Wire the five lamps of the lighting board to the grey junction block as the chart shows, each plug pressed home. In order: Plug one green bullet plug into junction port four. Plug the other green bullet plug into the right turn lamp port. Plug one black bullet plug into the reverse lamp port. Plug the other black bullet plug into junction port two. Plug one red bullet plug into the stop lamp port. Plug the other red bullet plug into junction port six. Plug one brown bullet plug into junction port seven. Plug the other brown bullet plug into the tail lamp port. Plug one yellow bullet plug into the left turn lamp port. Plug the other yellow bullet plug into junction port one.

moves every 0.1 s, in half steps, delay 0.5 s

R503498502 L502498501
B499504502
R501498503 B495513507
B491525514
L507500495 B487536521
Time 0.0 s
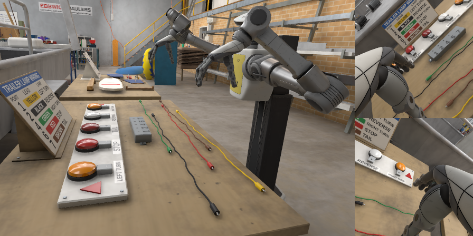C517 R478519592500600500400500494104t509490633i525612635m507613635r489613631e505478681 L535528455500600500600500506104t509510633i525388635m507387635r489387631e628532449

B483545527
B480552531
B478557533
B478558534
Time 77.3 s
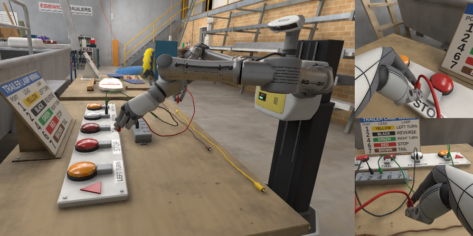C517 R503563548498580441400500503003t516536635i517561636m507549568r489546560e539505661 L455565437445580524540501591002t516463635i517438636m507451568r489453560e575515420

L475504513t505485495i502515495
L463508518499500498500t505485496
L458512521t505485496
L463520520t505484495i503517494
Ri502490497 L473528513t505481493i503519492
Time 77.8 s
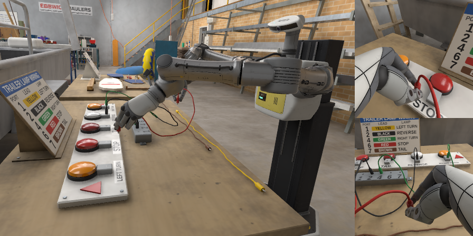C517 R503563548498580441400500503003t516536635i517561636m507549568r489546560e539505661 L454565437445580524540500592002t516463635i517438636m507451568r489453560e574515421

L488530507t505478492i504522491
L499524502t506475491i505525489
L502512499t505477492i504522491
Lt505485496i503515495
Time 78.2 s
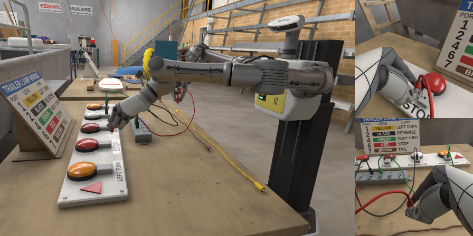C517 R503563548498580441400500503003t516536635i517561636m507549568r489546560e539505661 L445568441447581524541499591002t516463635i517438636m507451568r489453560e566518429

Lt504485496i502515495
L504498501t505486495i501516494
Lt505485495
Lt505485495
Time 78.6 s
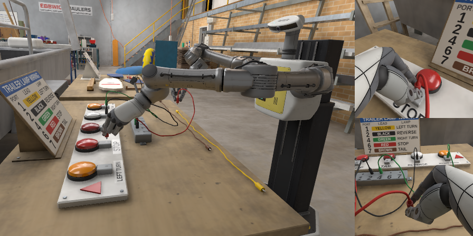C517 R503563548498580441400500503003t516537635i518562636m507549568r489546560e539505661 L443574442447581524541500591001t516463635i517439636m507451568r489453560e564521431

Lt505485496i503515495
Lt505485496
Lt505485495
Lt505485495
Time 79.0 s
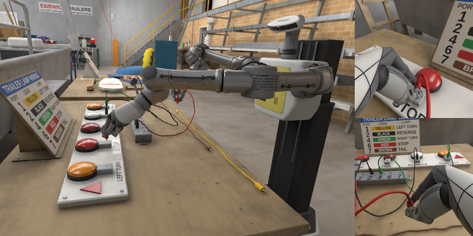C517 R503563548498580441400500503003t516537635i518562636m507549568r489546560e539505661 L443574443446581524541500591002t516463635i517439636m507451568r489453560e564521431

L502500501t505485495i501516494
L502504501t505486496
L502508501t505485496
L502508501t505485495i503515494
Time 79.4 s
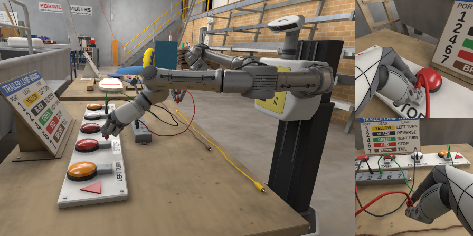C517 R503563548498580441400500503003t516537635i518562636m507549568r489546560e539505661 L443574443446581524540500591002t516463635i518438636m507451568r489453560e564521431

L502508501t505485495
L504506501t505485495
L504506499t505484495i502516494
Lt505481494i502519493
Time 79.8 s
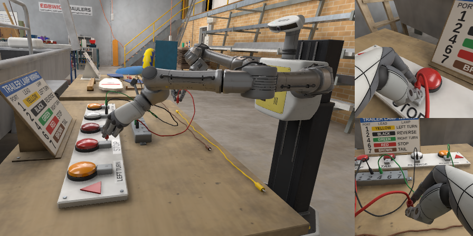C517 R503563548498580441400500503003t516537635i518562636m507549568r489546560e539505661 L442575443446581524540500591002t516463635i517439636m507451568r489453560e564522432

Lt506478493i504522491
Lt506476491i505525489
Rt503511497 Lt506473490i505528488
Lt506471488i506530486
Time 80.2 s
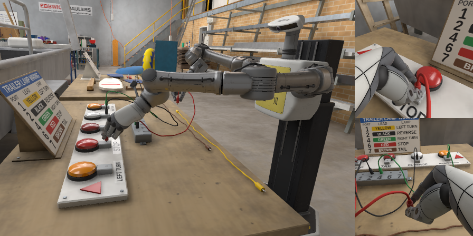C517 R503563548498580441400500503003t516537635i518562636m507549568r489546560e539505661 L443577443446581524540500591002t516463635i518439636m507451568r489453560e564523432

Rt503511497
Rt503511497
Rt503511497
Rt504511497
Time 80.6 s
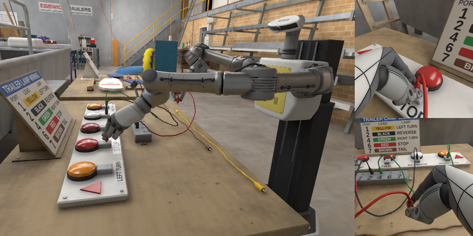C517 R503563548498580441400500503003t516537635i518562636m507549568r489546560e539505661 L443577443446581524540500591001t516462635i517439636m507451568r489453560e564523432

Rt504511497
Rt504511497 L502504501
Rt504511497 L502508501
Rt504511497 L501512502
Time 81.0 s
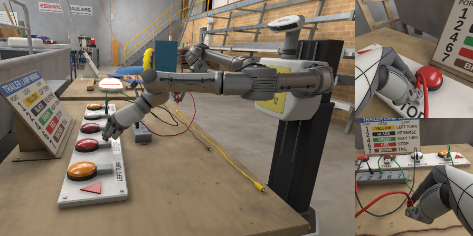C517 R503563548498580441400500503002t516537635i518562637m507549568r489546560e539505661 L443577442446581524540500591001t516462635i517439636m507451568r489453560e564523432

Rt504511497 L501514502
Rt504511497 L501514502
Rt504511497 L502516501
Rt504511497 L502516501
Rt504511497 L502518501
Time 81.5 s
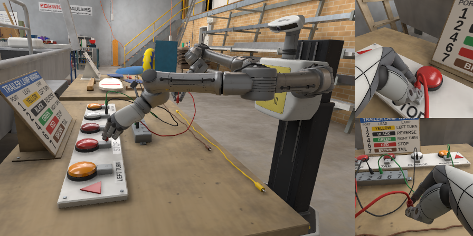C517 R503563548498580441400500503002t516537635i518562637m507549568r489546560e539505661 L442577443446581524540500591001t516462635i517439636m507451568r489453560e564523432

Rt504511497
Rt504511497 L501518502
Rt504511497 L501520502
Rt504511497
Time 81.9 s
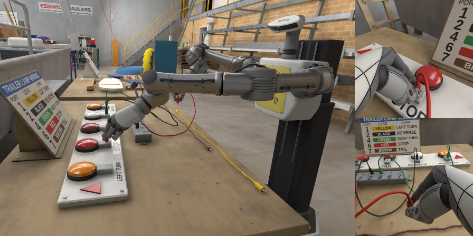C517 R503563548498580441400500503002t516537635i518562637m507549568r489546560e538505661 L442578443446581524540500591001t516462635i517439636m507451568r489453560e564523432

Rt504511497 L502512501
Rt504511497
Rt504511497
Rt504511497
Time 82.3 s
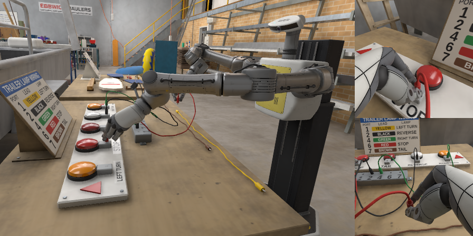C517 R503563548498580441400500503002t516537635i518562637m507549568r489546560e538505661 L442579443446581524540500591001t516462635i517439636m507451568r489453560e564524432

Rt505511497 Lt505475490i505526488
R488494490t505511497 L502508501t502489497i502511496
R475488478t505511497 L502502501t500501500i500499500
R464480466500502500500t505511497 L502502501
R456474460500508500500t505511497 L504500499t500501500
R451472456499518502500t505511497 L511488497i500500499
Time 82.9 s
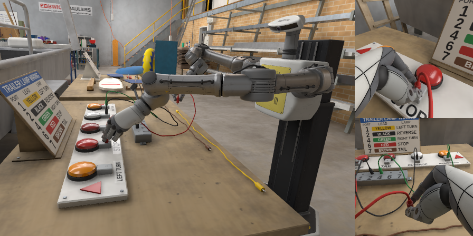C517 R503563548498580441400500503002t516537635i518562637m507549568r489546560e539505661 L442579443446581524540500591001t516462635i517439636m507451568r489453560e564524432

R451470454499528502500t505511497 L521470492t500502500i500499500
R455474455499532502500t505513496i501488496e456490422 L528446490498500499500t499505499i499494499m500500502r500501502
R456478458499536502500t505515495i502486495e458492417 L530428490499502498500t499507499i499491499m500502504r500502505
R456486460502536501500t505516495i502484494e460500411 L537420494495504494500t499504500i499494500m500502508r500501506
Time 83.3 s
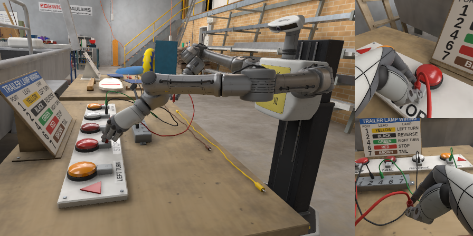C517 R495560542497581441400501506002t516537635i518562637m507549568r489546560e533505655 L442579443446581524540500591004t516464635i517437636m507451568r489453560e564524432

R456496458502536501500t505518494i503482493e462504409 L546418499490506491500t500501500m500501504r500501506
R458506460499536502500t505520493i503480492 L562432510489506488500m500500502r500501505
R460518461499538502500t506520493i504479492 L576450518487508488500m500500502r500502504
R463532464499536502500t506520493 L575470520489506488500
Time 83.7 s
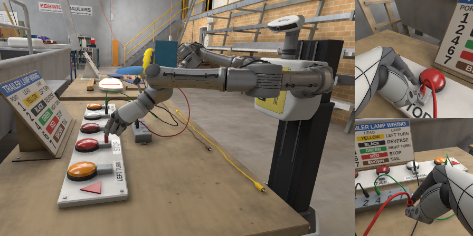C517 R484554532484580442404500528002t516537634i517562636m507549568r489546560e525503640 L447569441447581523541501591011t515469634i517432635m507452570r489454563e568517427

R465544464501534502500t506520493 L566480518492504491500m500500502
R469542472501528502500t506520493 L540488512m500500502
R477534479499520502500t506520493 L517494505499502496500m500500502
R488520490499510502500t506520493 Lm500500502
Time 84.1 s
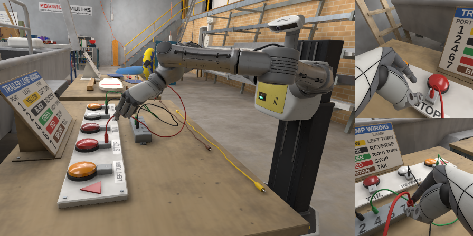C517 R473556524470580449415501552002t516537634i517561636m507549568r489546560e518505621 L460555442453586518545506589013t515470634i516428636m507453575r489456570e576506420

Rt501515495i500482493 Lm500500502
Rt501509498i499488496m500500499 Lm500499502
Rt501509497 L501498502
Rt501510497
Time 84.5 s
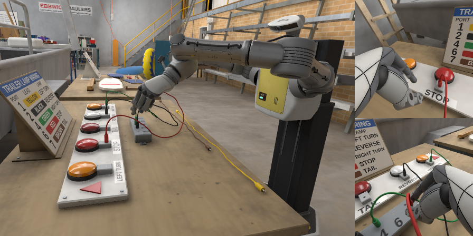C517 R466564517460580456427500568001t516538634i520561637m507549568r489546560e514510606 L469553444457589516547507588012t515470634i516428636m507454577r489457571e580503417

R500500500t501511497
hold
L501498502
hold
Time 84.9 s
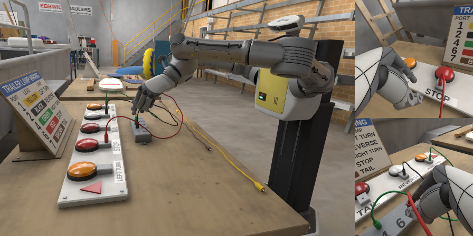C517 R465565517459580457428500569003t516536635i518561636m507549567r489546560e514511605 L469553444457589516547507588013t515470634i516429636m507453580r489457571e580503417

hold
hold
hold
hold
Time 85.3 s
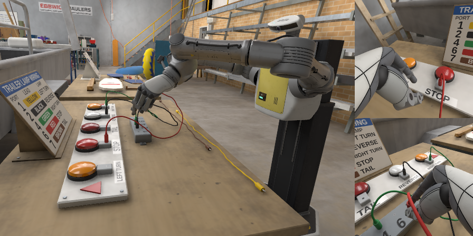C517 R465565517459580457428500569003t516536635i518561636m507549567r489546560e514511605 L469553444457589516547507588013t515470634i516429636m507453580r489457571e580503417

R490502491
R479506479t501515496i502485495m500500501
R472510469502500501500t501515495i502484494
R469512466t502518494i503481493
R472520469502500501500t502521493i504478491
R479530479t502524491i504475489 L503498503
R489530488t503527490i505473488
